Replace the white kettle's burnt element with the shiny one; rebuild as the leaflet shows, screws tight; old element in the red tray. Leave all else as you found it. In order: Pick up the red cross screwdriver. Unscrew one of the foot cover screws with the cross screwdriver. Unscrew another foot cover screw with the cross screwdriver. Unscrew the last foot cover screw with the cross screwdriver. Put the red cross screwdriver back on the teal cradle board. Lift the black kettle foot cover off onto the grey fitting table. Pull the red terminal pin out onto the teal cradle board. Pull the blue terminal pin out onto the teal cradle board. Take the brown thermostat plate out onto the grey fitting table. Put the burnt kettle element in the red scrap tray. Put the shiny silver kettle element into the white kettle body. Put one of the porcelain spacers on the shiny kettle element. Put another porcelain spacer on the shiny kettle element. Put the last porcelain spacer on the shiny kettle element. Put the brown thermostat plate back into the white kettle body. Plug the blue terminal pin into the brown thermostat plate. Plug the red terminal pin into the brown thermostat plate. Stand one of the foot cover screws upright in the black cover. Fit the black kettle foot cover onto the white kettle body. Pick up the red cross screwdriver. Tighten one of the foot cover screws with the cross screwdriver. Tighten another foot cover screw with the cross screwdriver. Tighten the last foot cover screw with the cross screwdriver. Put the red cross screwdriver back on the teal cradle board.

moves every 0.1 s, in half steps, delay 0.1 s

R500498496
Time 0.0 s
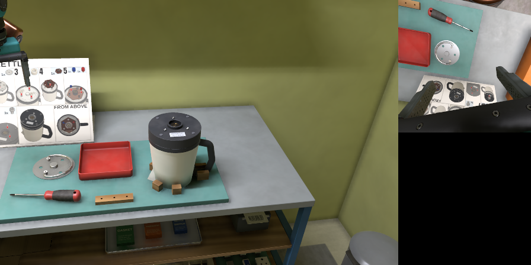C533 R380624484500600500417500444110

B498496500
B494487500
R502496498 B489474500
B484462500
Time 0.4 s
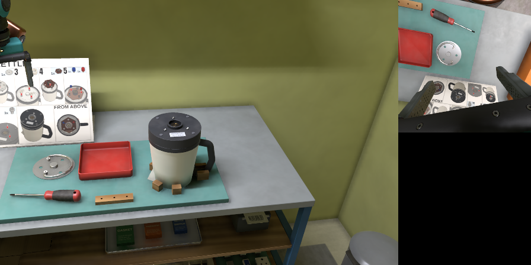C533 R385624484500600500417500444110

R504498500 B479452501
B477447501
B476444501
B476445500
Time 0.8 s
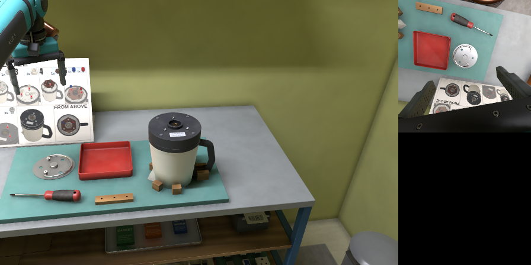C533 R406624489500600500417500444110

B478450500
B482458500
B486468500
B491480500
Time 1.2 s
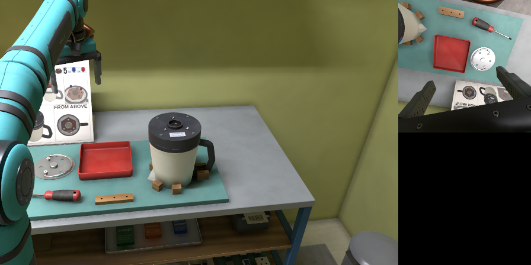C533 R428624493500600500418500443110

hold
hold
hold
hold
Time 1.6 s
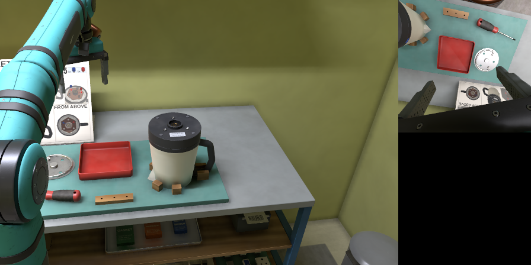C533 R431624493500600500418500443110

R505506490500498500460
R508518483500496500460
R514538465500490500460
R523556452500486500469
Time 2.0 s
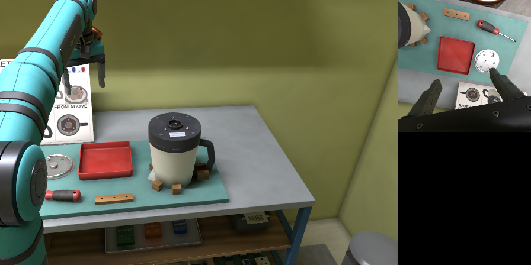C533 R432627491500600499419500441068

R531574439502482500500
R534586431502478500500
R534592427500478500500
R536594427500478500500
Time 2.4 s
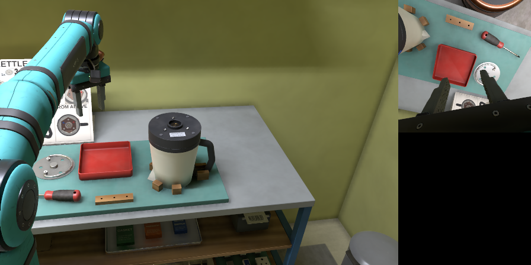C533 R438642481500600500427500432055

R538594428500478500500
R536594427500476500500
R534588431500478498500
R531580437500480498500
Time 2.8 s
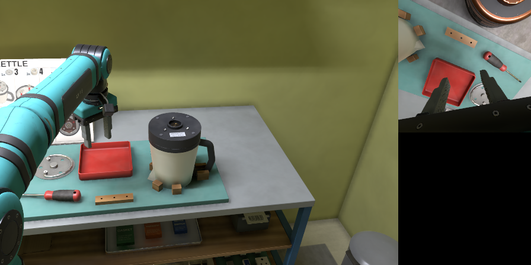C533 R444658469500600500437500423055

R526566446502484500500
R521552456500488500500
R515536469500492500500
R510524479500494500500
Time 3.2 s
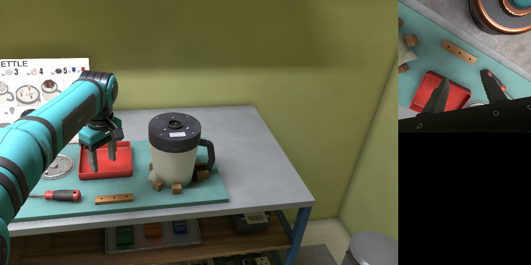C533 R448669461500600500443500418055

hold
hold
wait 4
R500496496
hold
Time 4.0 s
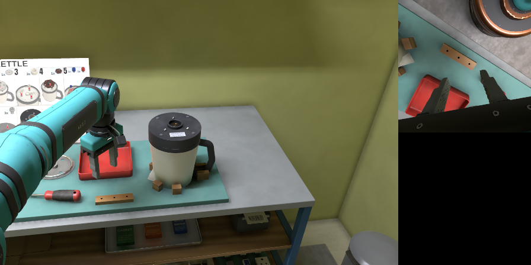C533 R448670460500600500444500417055

hold
hold
hold
R496502498502494504500
R488506499505484513500
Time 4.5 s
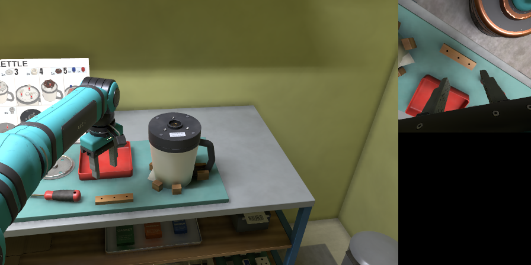C533 R448670459500600500444500417055

R478516500509468525500
R466524498512456538500
R460530498515446546500
R458530497515444548500
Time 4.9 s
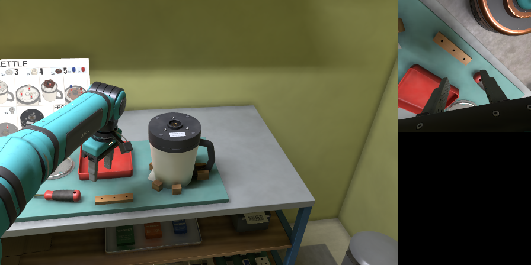C533 R444674459484599503462497408055

R462526498515450544500
R470520497512458538500
R478514496509470527500
R486508496506480519500
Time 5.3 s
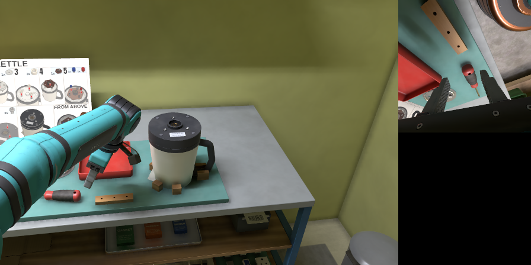C533 R438678459459591503491499400055

hold
hold
hold
hold
R492500497500500504496
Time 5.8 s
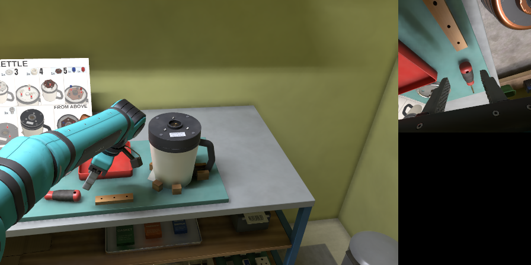C533 R437679459453588502497501400055

R484504498499500510500
R468510499500500518500
R454514499501500526500
R442518500501500532500
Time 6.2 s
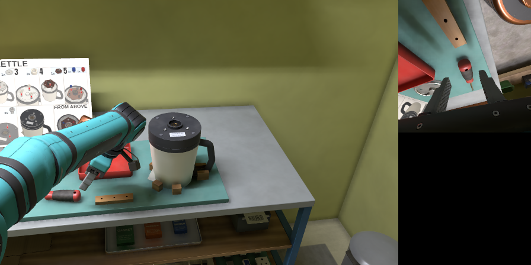C533 R433681459447585501497500400051

R438522499500500536500
R448534498501500530500
R464544498502500522500
R480552498501500512500
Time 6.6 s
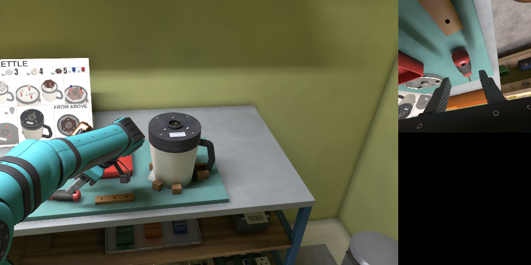C533 R423686459432574502497500400051

R492552499
R498540498
R500528498
R500514498
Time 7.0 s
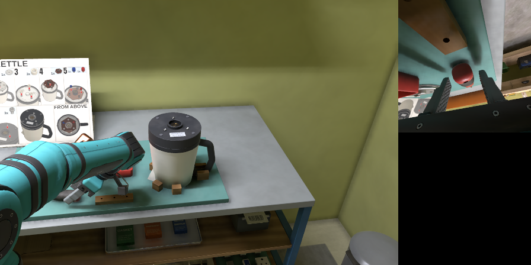C533 R422694459430571502497500400051

hold
hold
R498498498500500500460
R498498498500500500460
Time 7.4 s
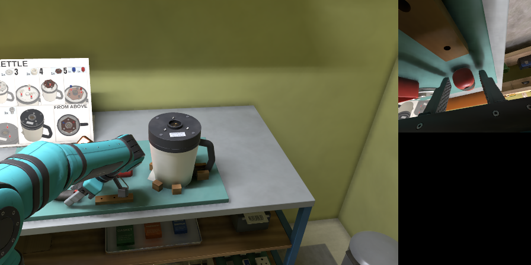C533 R422695460430571502497500400043

R500498498500500500460
R500498498500500500490
R500496498502500500490
R500486498502500500490
R500474496500500498500
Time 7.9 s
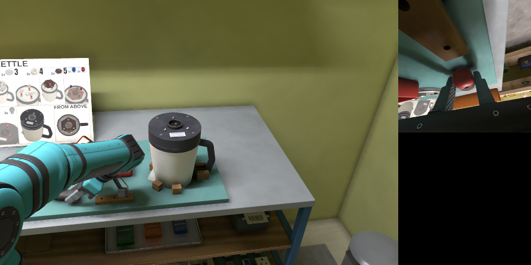C533 R422695460430571502497500400033

R502458496499500492500
R504446498500500482500
R508438499499500470500
R510436497500500462500
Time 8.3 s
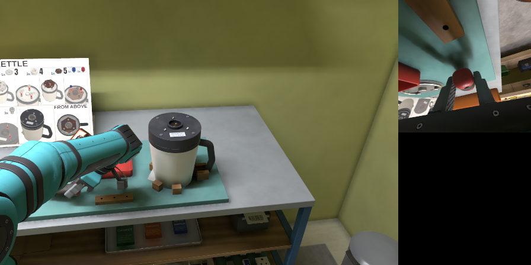C533 R422687460437577501497500400033

R510436497499500458500
R508438497501500456500
R504438498499500456500
R500440498499500456500
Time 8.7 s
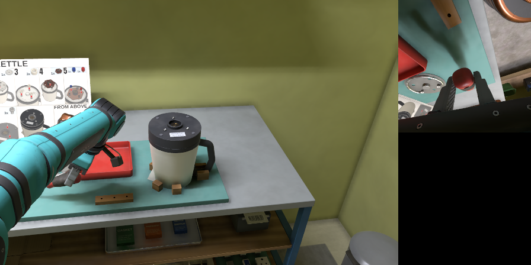C533 R424677459459591501497500400033

R494440499499500456500
R492442499501500456500
R488444499501500456500
R486446498499500456500
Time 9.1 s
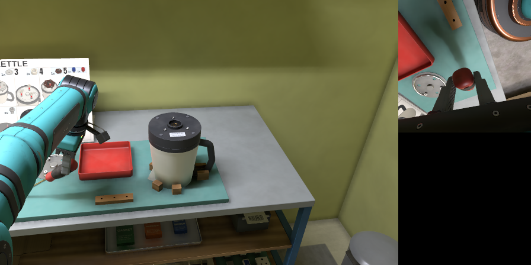C533 R423668459482598500497500400033

R482450498499500456500
R480454500499500456500
R478458500499500456500
R474460499499500456500
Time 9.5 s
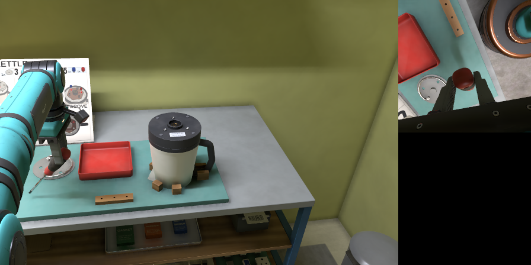C533 R420660460509600500497500400032

R472462499501500458500
R472466499500500460500
R478476500500500466500
R482486498499500474500
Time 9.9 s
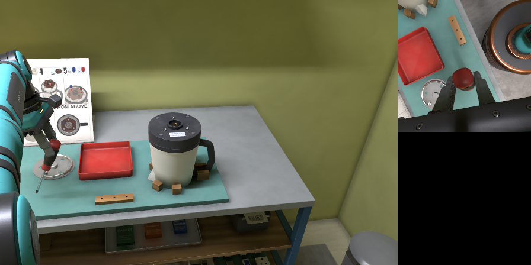C533 R415654460536593499497500400032

R490504497500500484500
R494516497
R500522498
R500520498
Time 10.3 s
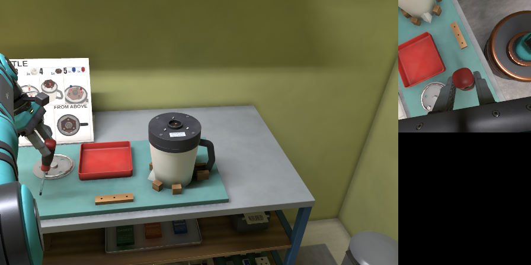C533 R413655460543590499497500400032

R500512498500500500500
hold
hold
R500504498500500500508
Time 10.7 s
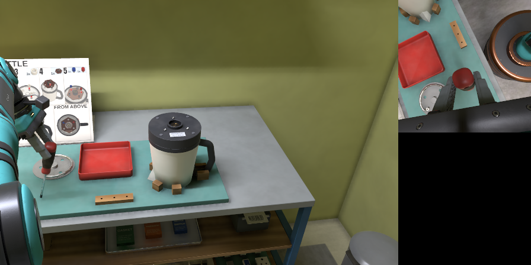C533 R413657460543590499497500400032

hold
R500506498
R498508500500500502508
R494508499499500506500
R486506498500500514500
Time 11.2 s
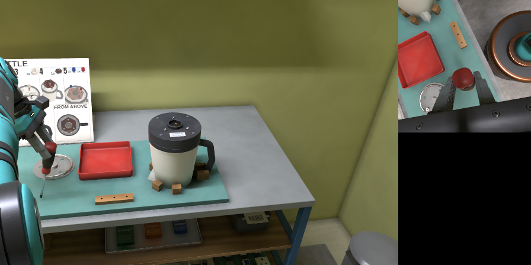C533 R413657460543590499497500400033

R478506500499500524508
R470506499501500532500
R464504500502500538500
R460504500502500540500
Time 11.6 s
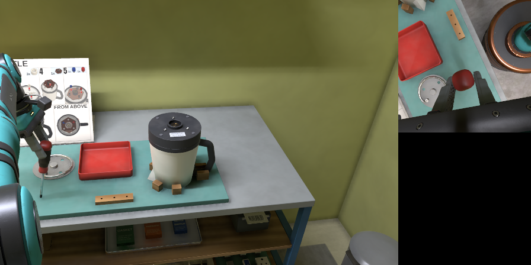C533 R409657460529596499497500400033

R460504500502500540500
R462504500500500538500
R470504499501500532500
R478504498501500526500
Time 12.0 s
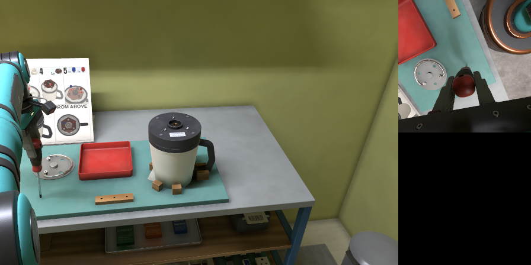C533 R402658460507600500498500400032

R488502497
R494500497501500508508
hold
hold
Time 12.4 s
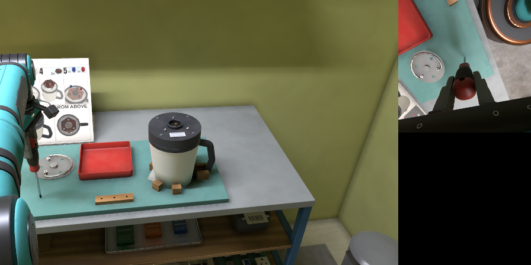C533 R400658460501600500498500400032

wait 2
R500486498500500502490
R502470498500502502500
R510442501500516500500
R524424505500534500500
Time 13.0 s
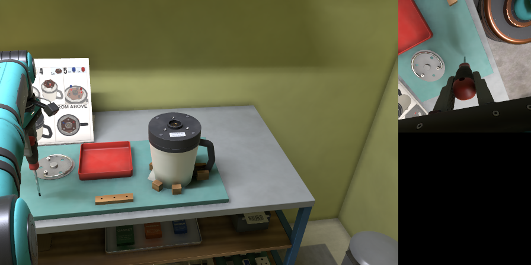C533 R401655460500600500497500400031

R549416511500566500500
R571418516500594500500
R586422519500616498500
R594424522500628498500
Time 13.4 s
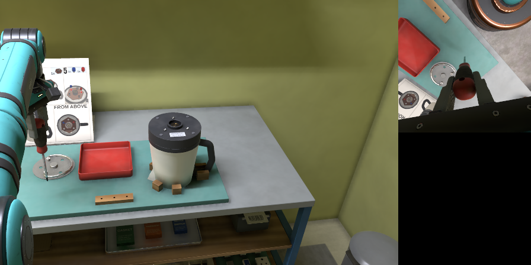C533 R411640463499600500448499414031

R596424523500632498500
R598424523500634498500
R598424523500634498500
R598424523500634498500
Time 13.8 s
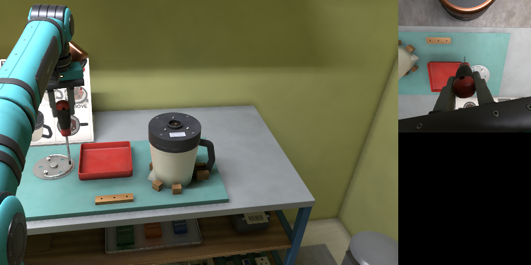C533 R428627467499600500403499477031

R598426523500632498500
R598426523500632498500
R600430523498634498500
R602436525498634498500
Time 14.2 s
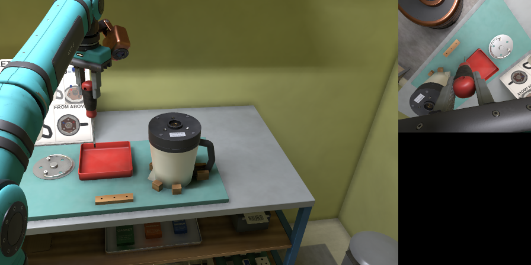C533 R442616471499600500411499545031

R604442525498634498500
R606448526500634498500
R608456526500634498500
R610464526500632498500
